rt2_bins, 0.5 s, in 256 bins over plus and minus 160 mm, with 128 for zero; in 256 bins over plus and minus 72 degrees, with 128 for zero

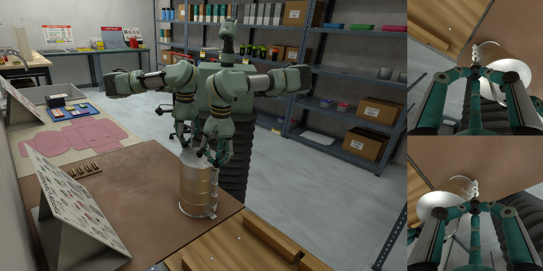R 426 -137 1099, 0 0 -100, -98 19 0, 19, tips 0 -17 147, 15 7 146, -15 9 146. L 542 -14 1099, 0 0 -100, 33 -94 0, 18, tips 0 17 146, 14 -9 146, -15 -7 146. Base. Camera 1208 -11 1499, -90 -7 -43, -9 100 4

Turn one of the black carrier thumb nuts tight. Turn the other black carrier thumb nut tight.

0 129 128 133 128 128 103 221 128 128 128 128 129 128 128 128 128 129 128 133 128 128 102 219 128 128 128 128 128 128 128 128 128 128 128 128
